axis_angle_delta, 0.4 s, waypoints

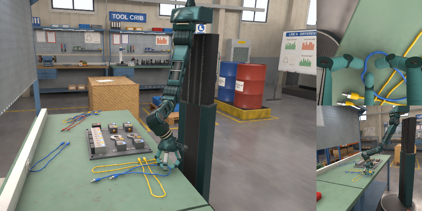R 468 206 861, 16 8 -98, 86 -51 9, 25, tips 0 -21 137, 18 10 136, -18 11 137. Base. Camera 1268 820 1414, -74 -63 -24, -65 76 2

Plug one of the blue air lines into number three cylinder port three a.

position: 0.3 -0.3 5.9; rotation: 0.14 -0.48 -0.86 0.6; gripper: 2.5; thumb: 0.0 0.0 0.0; index: 0.1 0.0 0.0; middle: 0.0 0.0 0.0
base: 0.0 0.0 0.0
